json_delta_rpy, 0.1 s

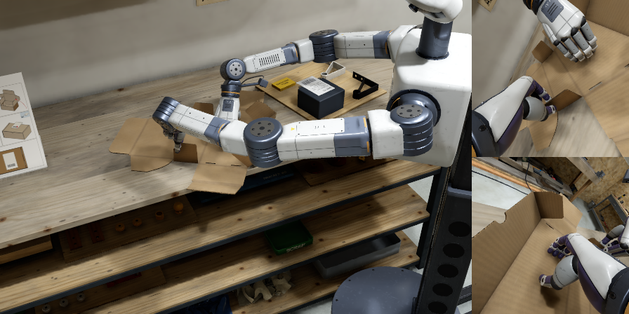R 604 -42 18, 1 -3 -100, -11 99 -3, 52, tips 15 13 125, 21 80 125, 4 80 125, -12 81 122, -27 83 109. L 733 97 54, 15 4 -99, -18 98 1, 0, tips 15 -42 124, 16 -54 125, 7 -44 67, -9 -40 60, -21 -40 54. Base. Camera 73 1402 1121, 27 -75 -61, -95 -32 -3

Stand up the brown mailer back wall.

{"right": {"grip": 0.52}, "left": {"position": {"x": -3.2, "y": -0.7, "z": 3.7}}}
